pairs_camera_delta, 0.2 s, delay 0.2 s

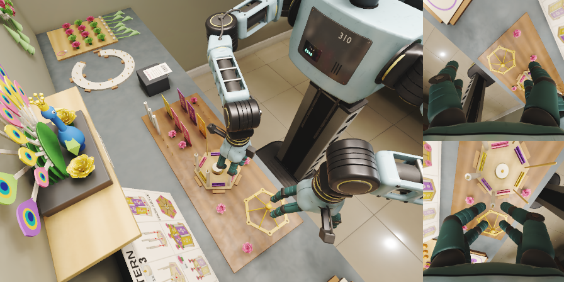R 64 68 694, -1 56 83, 58 -67 46, 23, tips 18 -20 131, 19 19 131, -19 18 131, -19 -18 130. L 213 162 540, 0 56 83, -98 -15 10, 112, tips 19 66 131, 19 -66 131, -19 -66 131, -19 66 131. Base. Camera 789, 0 -56 -83

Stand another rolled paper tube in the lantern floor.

R: position x=-77 y=-52 z=+38 rotation rx=+0.2 ry=+0.1 rz=-0.1 grip=+1 thumb thumb_x=+0 thumb_y=+0 thumb_z=+0 index index_x=+0 index_y=+0 index_z=+0 middle middle_x=+0 middle_y=+1 middle_z=+0 ring ring_x=+0 ring_y=-1 ring_z=+0 | L: position x=-1 y=+0 z=+0 rotation rx=-0.1 ry=+0.0 rz=+0.0
